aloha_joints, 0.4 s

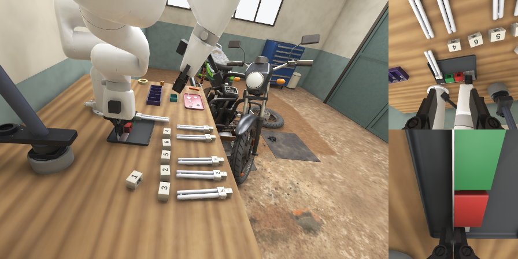R joints 38 33 44 115 -29 54 13, 157 138 38, -2 -17 -99, 100 -8 -1, 1. L joints 76 -10 -45 122 -2 85 17, 363 152 236, -32 9 -94, -27 -96 0, 46. Camera 317 -411 442, 17 81 -56, 98 -10 16
[1.321, -0.176, -0.788, 2.122, -0.031, 1.475, 0.295, 0.52, 0.659, 0.582, 0.768, 2.010, -0.512, 0.942, 0.235, 0.01]

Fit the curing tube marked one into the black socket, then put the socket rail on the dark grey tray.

[1.321, -0.176, -0.788, 2.121, -0.031, 1.475, 0.295, 0.52, 0.658, 0.579, 0.769, 2.012, -0.512, 0.939, 0.235, 0.15]
